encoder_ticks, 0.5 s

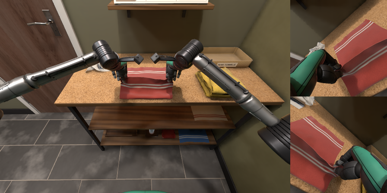R joints 61 31 -48 98 31 -83 43, 611 -116 886, 3 0 -100, 100 4 3, 0, tips 15 41 124, 21 51 126, 2 47 125, -13 47 122, -28 49 109. L joints 82 39 -75 98 44 -72 58, 610 102 886, 5 0 -100, -100 5 -5, 0, tips 14 -42 124, 21 -50 126, 3 -50 125, -13 -47 122, -28 -49 109. Torso joints 209. Base. Head 0 38. Camera 158 0 1256, 68 0 -74, 0 -100 0
2745,2401,1499,3160,2403,1109,2534,0,15,41,124,21,51,126,2,47,125,-13,47,122,-28,49,109,2976,2486,1190,3160,2543,1228,2708,0,14,-42,124,21,-50,126,3,-50,125,-13,-47,122,-28,-49,109,209,0,0,2048,2048,2479

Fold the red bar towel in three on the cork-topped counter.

2735,2363,1482,3047,2381,1192,2506,0,20,75,107,19,30,115,5,37,120,-13,47,122,-28,50,109,2943,2437,1177,3048,2519,1299,2679,0,19,-74,107,19,-29,115,5,-41,120,-13,-47,122,-28,-50,109,209,0,0,2048,2047,2479
